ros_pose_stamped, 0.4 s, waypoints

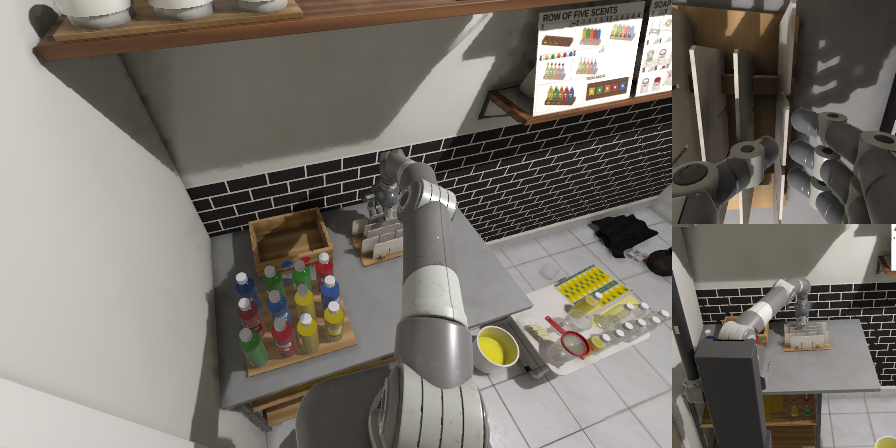R 800 -226 103, 12 1 -99, 99 10 12, 8, tips 0 -16 175, 30 15 178, 0 15 178, -30 15 178. Base. Camera 15 139 1029, 63 -15 -76, -23 -97 0
pose: {position: {x: 0.7998, y: -0.2263, z: 0.1027}, orientation: {x: 0.668, y: 0.742, z: 0.042, w: 0.041}}
gripper: {position: 0.0080}
thumb: {thumb_x: 0.0000, thumb_y: -0.0165, thumb_z: 0.1755}
index: {index_x: 0.0303, index_y: 0.0148, index_z: 0.1777}
middle: {middle_x: 0.0000, middle_y: 0.0148, middle_z: 0.1777}
ring: {ring_x: -0.0303, ring_y: 0.0148, ring_z: 0.1777}
base: {forward: 0.0000, left: 0.0000, turn_left: 0.000}

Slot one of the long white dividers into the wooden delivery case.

pose: {position: {x: 0.7996, y: -0.2265, z: 0.1020}, orientation: {x: 0.671, y: 0.739, z: 0.040, w: 0.038}}
gripper: {position: 0.0004}
thumb: {thumb_x: 0.0000, thumb_y: -0.0097, thumb_z: 0.1755}
index: {index_x: 0.0303, index_y: 0.0078, index_z: 0.1777}
middle: {middle_x: 0.0000, middle_y: 0.0078, middle_z: 0.1777}
ring: {ring_x: -0.0303, ring_y: 0.0078, ring_z: 0.1777}
base: {forward: 0.0002, left: 0.0000, turn_left: -0.001}
